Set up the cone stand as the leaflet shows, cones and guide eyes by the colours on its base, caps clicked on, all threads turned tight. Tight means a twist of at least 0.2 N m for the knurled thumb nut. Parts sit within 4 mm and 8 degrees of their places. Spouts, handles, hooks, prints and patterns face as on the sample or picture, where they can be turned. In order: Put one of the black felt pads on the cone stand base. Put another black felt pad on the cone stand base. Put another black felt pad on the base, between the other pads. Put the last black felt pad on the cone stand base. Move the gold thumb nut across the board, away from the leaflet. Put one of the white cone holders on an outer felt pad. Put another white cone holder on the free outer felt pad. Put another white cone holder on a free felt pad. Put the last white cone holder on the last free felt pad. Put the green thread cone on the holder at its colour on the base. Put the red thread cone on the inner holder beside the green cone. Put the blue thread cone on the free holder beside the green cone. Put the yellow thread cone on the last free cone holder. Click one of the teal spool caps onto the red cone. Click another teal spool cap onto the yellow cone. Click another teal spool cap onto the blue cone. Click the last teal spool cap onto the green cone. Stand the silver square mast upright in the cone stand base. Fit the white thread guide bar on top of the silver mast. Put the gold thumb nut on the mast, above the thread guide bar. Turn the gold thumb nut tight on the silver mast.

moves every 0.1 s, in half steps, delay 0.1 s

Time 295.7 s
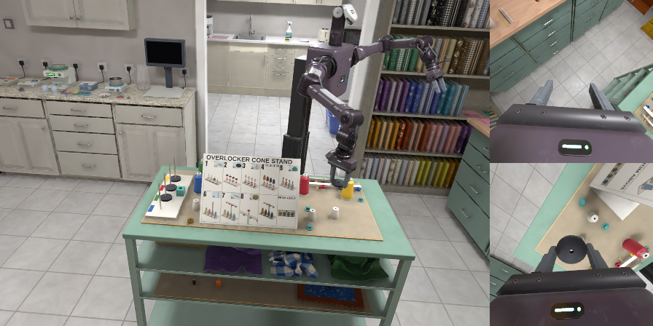C528 R609697581500600500435500576058e576607644 L784638748538582457425500434072e726591845

hold
hold
hold
R499496504 B498498499
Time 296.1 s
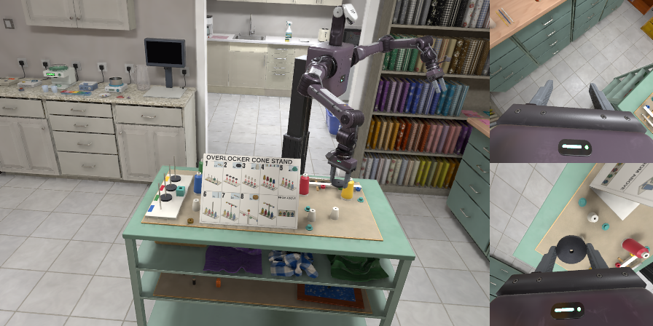C528 R609697581500600500435500576058e576607644 L784638748538582457425500434072e726591845

B491494497
B481487495
L489494503 B472481492
B463475489
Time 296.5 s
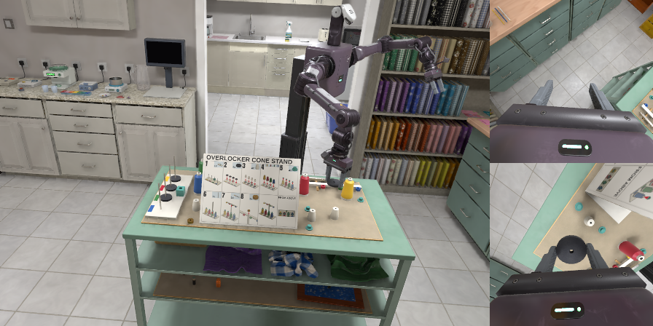C528 R599696581499600500436500577058e565607645 L777638746537582456424500435072e718591844

B456470486
B451467485
B449465484
B448465484
